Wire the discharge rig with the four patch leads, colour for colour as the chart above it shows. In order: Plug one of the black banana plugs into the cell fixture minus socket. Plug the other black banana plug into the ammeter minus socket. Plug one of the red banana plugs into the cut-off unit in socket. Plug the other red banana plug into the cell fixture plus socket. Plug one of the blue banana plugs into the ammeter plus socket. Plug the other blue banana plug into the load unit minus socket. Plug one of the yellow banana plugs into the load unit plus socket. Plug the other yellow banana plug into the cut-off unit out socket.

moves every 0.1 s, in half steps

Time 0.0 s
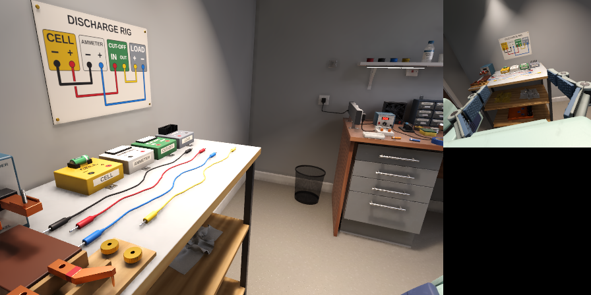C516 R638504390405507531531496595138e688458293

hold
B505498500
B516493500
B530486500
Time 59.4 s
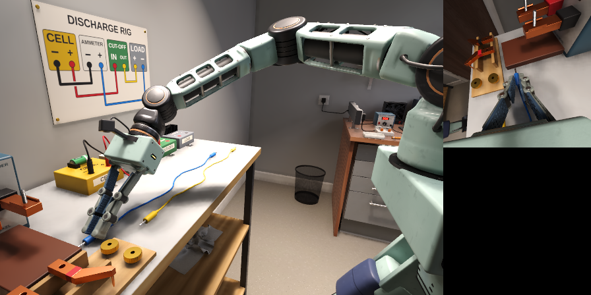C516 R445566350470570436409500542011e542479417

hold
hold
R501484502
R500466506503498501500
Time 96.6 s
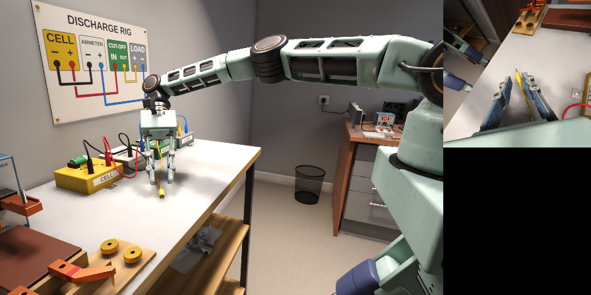C516 R464561395516571431403500476030e532491411

hold
R499502498500498500494
R498506494500494500500e482498485
R497508492499492498500
R497506492502492499500
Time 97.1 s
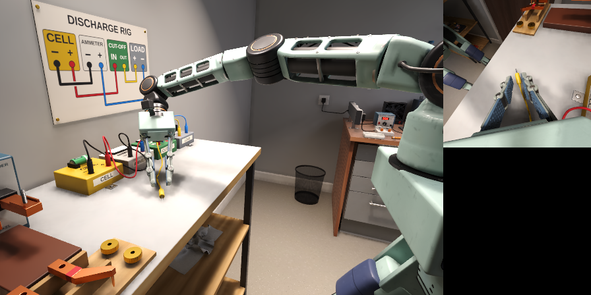C516 R464562394519570432404500473024e529491408

R500510494
R502510495500498500500
R503510497
R501510496e499498498
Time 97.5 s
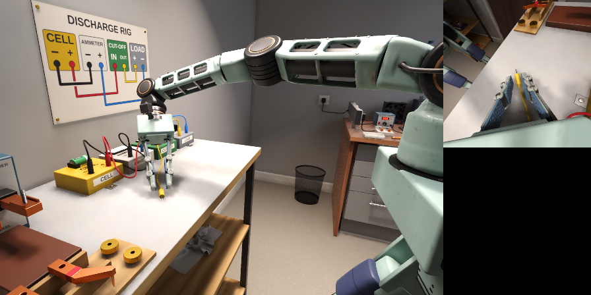C516 R464564393521571433404500471024e528492407

R501510496e497496497
R501510496e497500499
R501510496e500502500
R502510495e498498501
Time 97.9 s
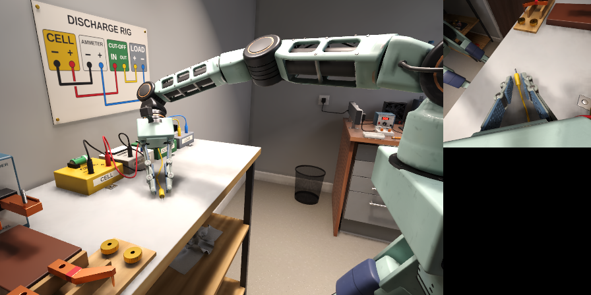C516 R464566392521571432404500471024e528492407

R502510495
R500500500
hold
hold
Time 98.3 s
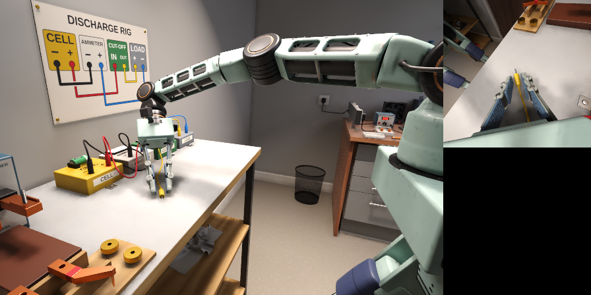C516 R464566392521571433404500471024e527491407

hold
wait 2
R500500500500500500476
hold
hold
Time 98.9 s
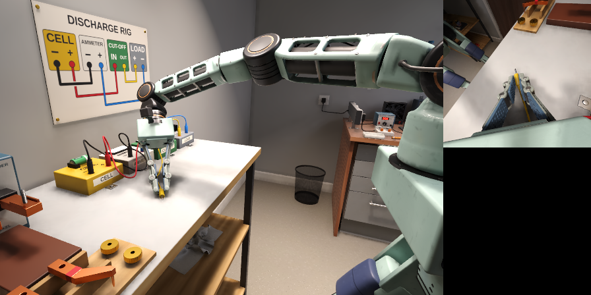C516 R465566392521571432404500471012e527491407

hold
hold
hold
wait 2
R501484502
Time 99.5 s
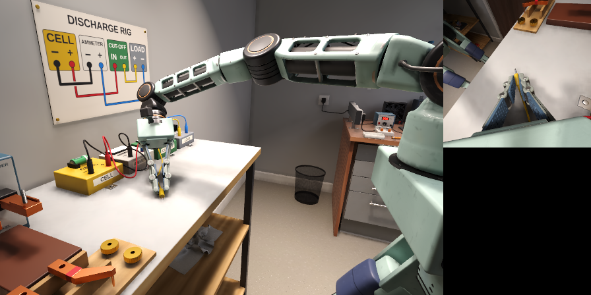C516 R464566392521571432404500471011e527491407

R500468506501500502500
R503448520507496508500
R504434537515492514500
R505424562524486519500
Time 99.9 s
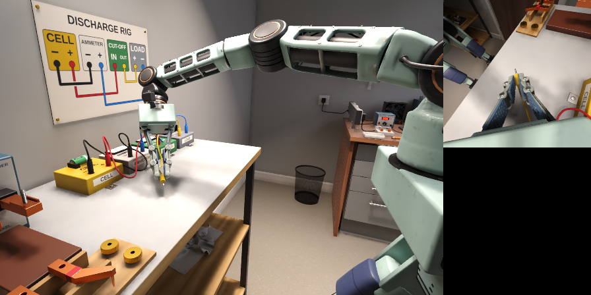C516 R465556397518576438405496468011e531481409

R506426583528482524500
R507436599531482529500
R508446607534480530500
R504456613537480532500e557452516
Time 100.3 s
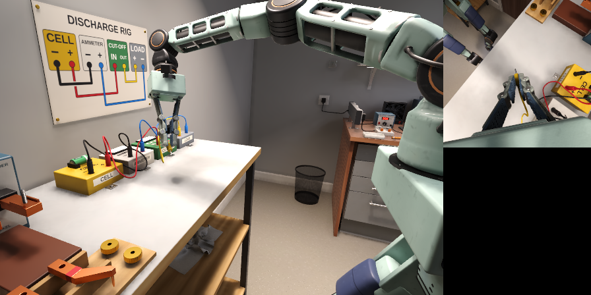C516 R466542417508591459413486453011e540466411

R500464614539478533500
R497474613540478535500
R494480608540478537500
R492490603540478537500
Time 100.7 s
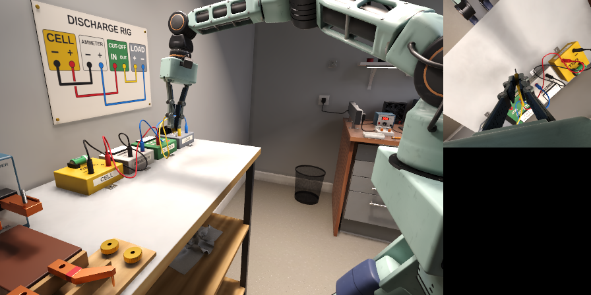C516 R466536439490598484425482437011e554457415

R488496593538478535500
R483504584538478535500
R481512579540478537500
R480520569540478537500
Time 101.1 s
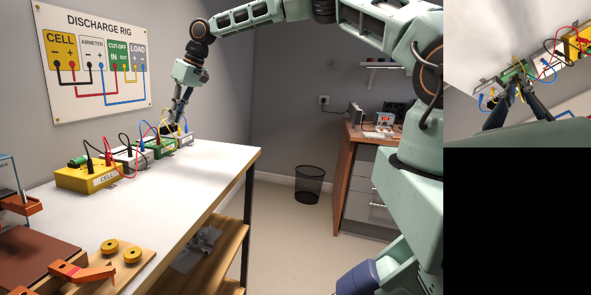C516 R462536461462592511444487418011e568454418

R478526557538478535500
R478532540533482533500
R481536526529484528500
R488536513519490519500
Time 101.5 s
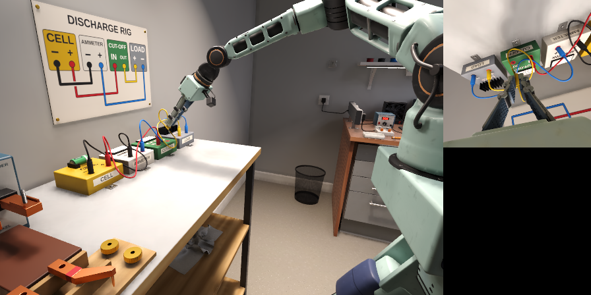C516 R458542471438575526459498409011e576457421

R491532505510494509500
R494522502
R498514501
hold
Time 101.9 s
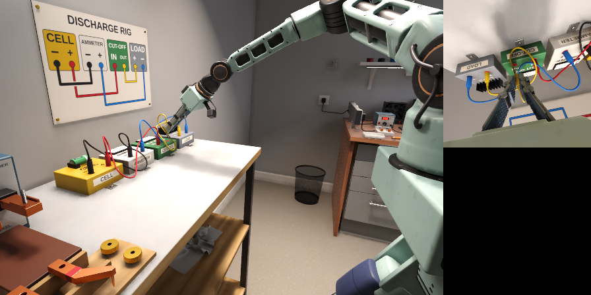C516 R456547472435571527462500407011e575459422

hold
hold
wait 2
R506506500
R511510500
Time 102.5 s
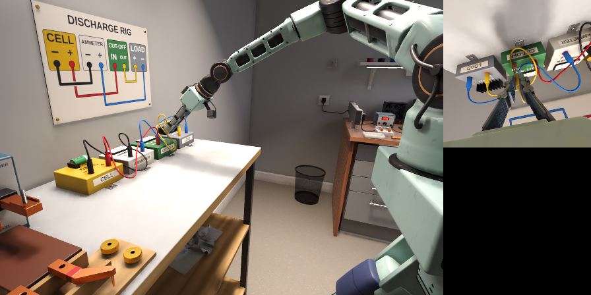C516 R457547472435571527462500408011e575459422

R513508508
R515504514
R514502516
R512502517
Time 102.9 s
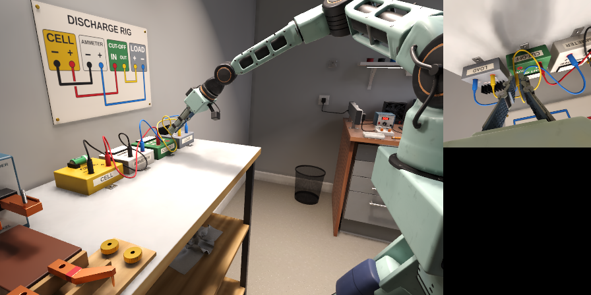C516 R460549474435571527462500408011e578461423

R508500516
R505500513
R498500505
R490498497
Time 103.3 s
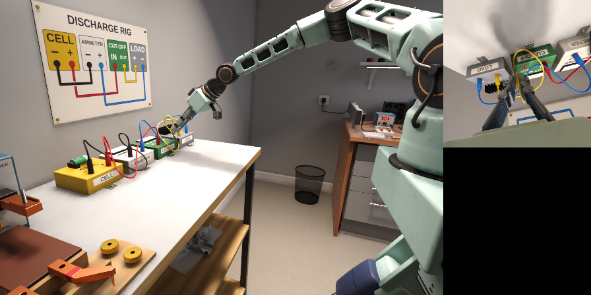C516 R461549477435571527462500408011e580463425

R483498487
R483496481
R484498478
R490500482
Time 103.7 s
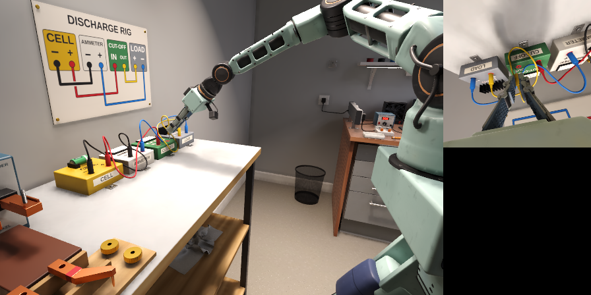C516 R457548473435571527462500408011e576460423

R492500488
hold
hold
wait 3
R499500498
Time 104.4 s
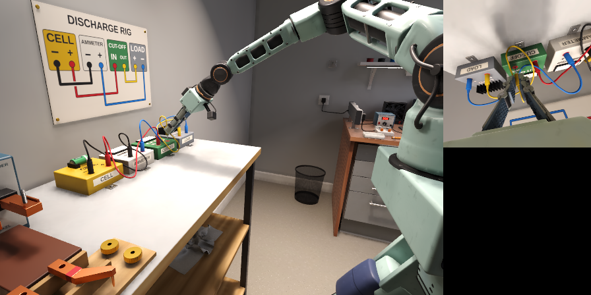C516 R456548472435571527462500408011e575459422

R499502498
R499506498
R500510500
R500512500
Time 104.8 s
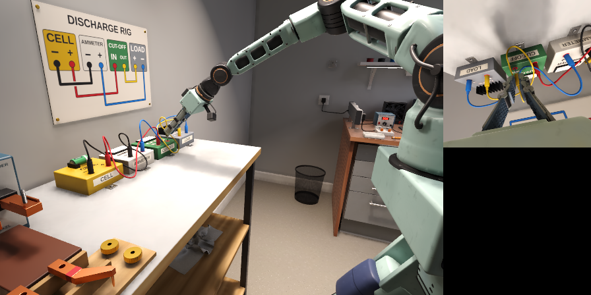C516 R456549471435571527462500408011e574460422

R500512500
hold
hold
hold
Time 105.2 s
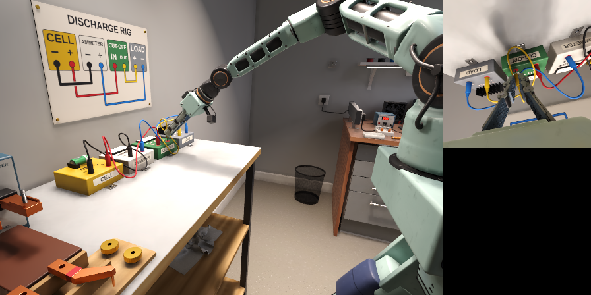C516 R456551472435570527462500408011e573460422

R501514497
R502526499
R503534497497500499500
R505534496496500495500
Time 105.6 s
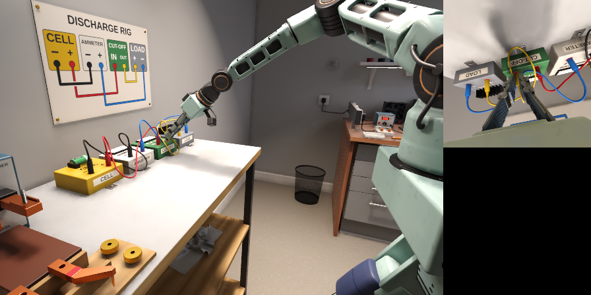C516 R456553472433569527462500408011e572460422

R504540494495500493500
R506542494
R506536494495500491500
R506534494495500491500
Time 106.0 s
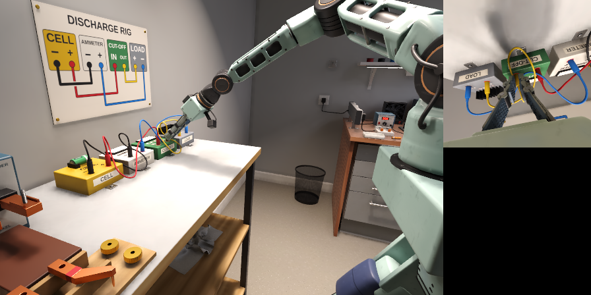C516 R456554472434569527462500408011e572461422

R503518497496500495500
R500500500499500496500
R500496500
hold
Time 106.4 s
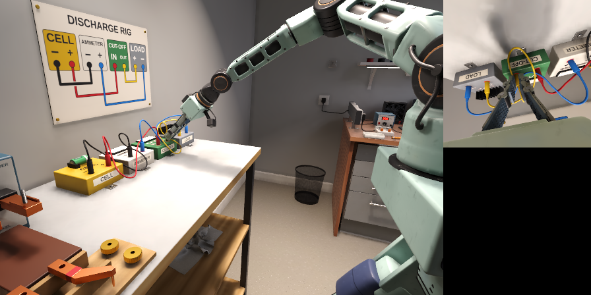C516 R456554472434570527462500408011e572461422

hold
R500496500501500502519
hold
hold
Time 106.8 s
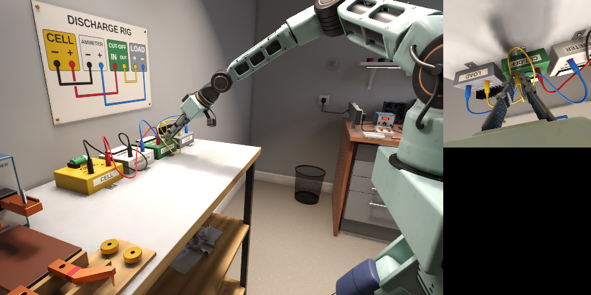C516 R456553471434570527462500408022e572461422

R500502500
hold
hold
R506496498
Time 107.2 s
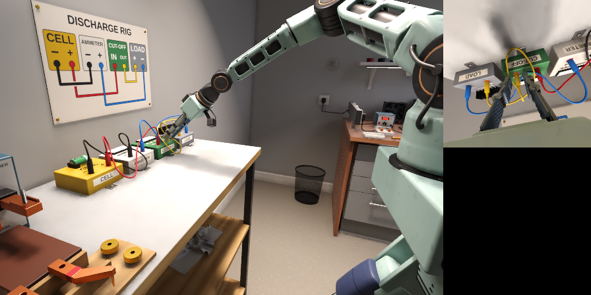C516 R456554471434570527462500408030e572460422

R513486495
R526472491
R537460485499500498500
R550446478497500492500
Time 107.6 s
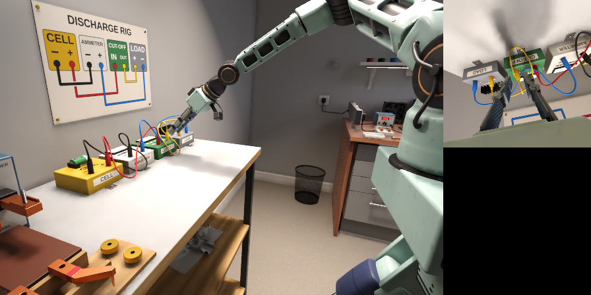C516 R463546469435571527461500408030e577454420

R561436474491500482500
R566430470488500472500
R568430470485500469500
R563434469486498471500
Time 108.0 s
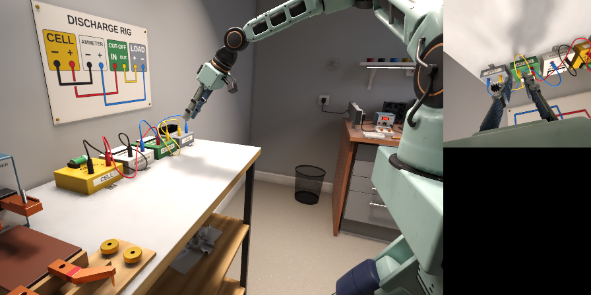C516 R476533464448582523461500408030e588446416

R556442474488498477500
R544454480492500484500
R531468487494500489500
R520480491495500493500
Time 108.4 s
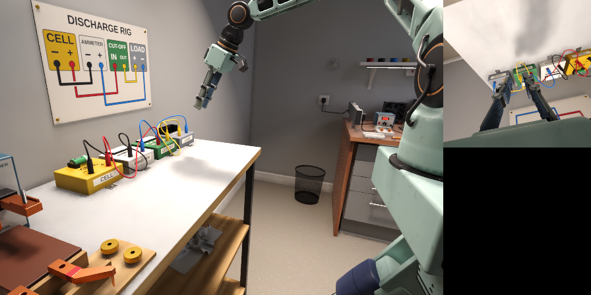C516 R486522459460590517461500408030e592440412

R511490496
R504494499499500498500
hold
hold
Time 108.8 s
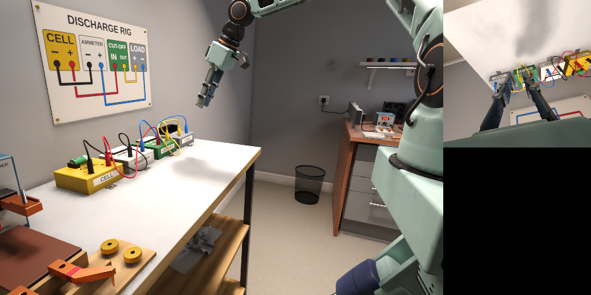C516 R487521459461591516461500408030e593439411

hold
hold
hold
hold
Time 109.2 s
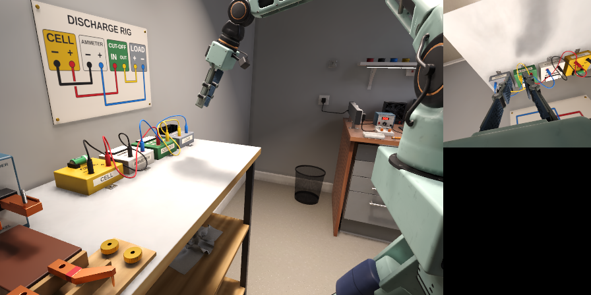C516 R487521459461591516461500408030e593439411

hold
hold
